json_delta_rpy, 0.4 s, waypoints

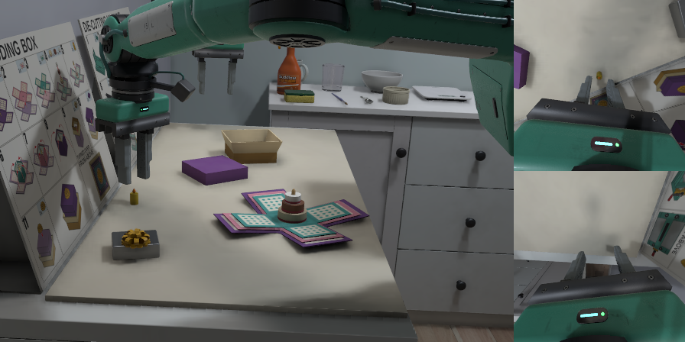R 662 -360 947, 2 0 -100, 93 36 2, 55. L 696 159 899, 0 0 -100, 50 87 0, 29. Camera 398 1105 1213, 10 -95 -30, -99 -12 4

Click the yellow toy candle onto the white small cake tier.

{"right": {"position": {"x": 0.2, "y": 0.3, "z": -0.1}}, "left": {"position": {"x": -0.3, "y": 0.3, "z": -34.3}}}
